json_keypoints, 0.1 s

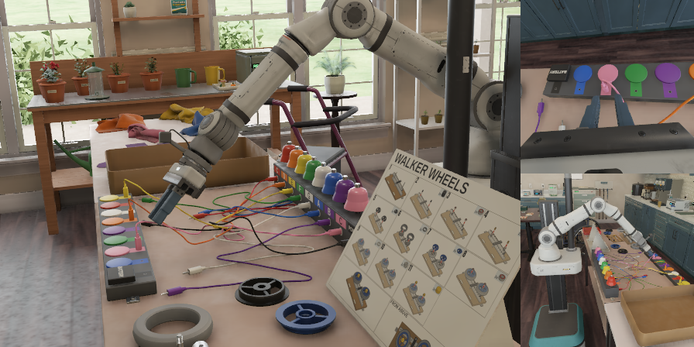R 17 779 887, -23 66 -71, 97 20 -12, 24. Base. Camera -1252 827 1302, 95 -20 -26, -22 -97 -4
{"arm": {"points": [44.3, 699.6, 972.9, -4.3, 774.6, 889.9, 38.1, 783.6, 884.6]}, "base": [0.0, 0.0, 0.000]}

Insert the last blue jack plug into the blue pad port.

{"arm": {"points": [75.3, 672.4, 990.1, 22.3, 751.9, 912.8, 71.3, 747.9, 893.2]}, "base": [-0.2, 0.0, 0.000]}
